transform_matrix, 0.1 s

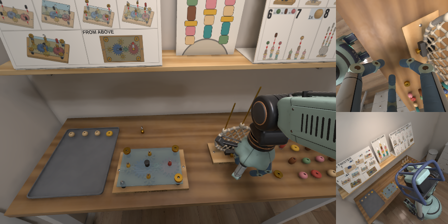R 312 -44 74, 1 -8 -100, 58 -81 7, 39, tips 0 -28 147, 24 14 146, -24 14 147. Base. Head -3 42. Camera 104 206 518, 74 -4 -67, -5 -100 0
matrix: 0.811 0.584 0.015 0.312 0.584 -0.808 -0.077 -0.044 -0.033 0.071 -0.997 0.074; gripper: 0.039; thumb: 0.000 -0.028 0.147; index: 0.024 0.014 0.146; middle: -0.024 0.014 0.147
base: 0.000 0.000 0.000
head: -0.051 0.733

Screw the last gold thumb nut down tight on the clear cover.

matrix: 0.709 0.705 0.010 0.312 0.702 -0.705 -0.100 -0.103 -0.063 0.078 -0.995 0.065; gripper: 0.040
